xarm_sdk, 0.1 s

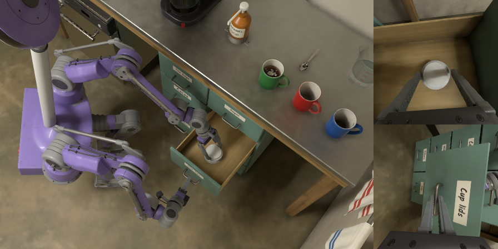R 432 -242 58, 43 77 -47, 34 34 88, 10. L 561 -112 60, 31 -32 -90, -72 -70 0, 80. Camera 370 -714 1827, 4 39 -92, 100 -8 1
right.set_servo_cartesian([431.6, -242.0, 58.4, 118.0, -6.4, 147.4])
right.set_gripper_position(101)
left.set_servo_cartesian([560.8, -112.1, 60.0, 179.9, -26.3, -45.7])
left.set_gripper_position(846)

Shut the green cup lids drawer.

right.set_servo_cartesian([431.5, -242.4, 57.5, 118.4, -6.8, 147.3])
right.set_gripper_position(2)
left.set_servo_cartesian([559.8, -112.2, 100.0, 179.9, -26.3, -45.7])
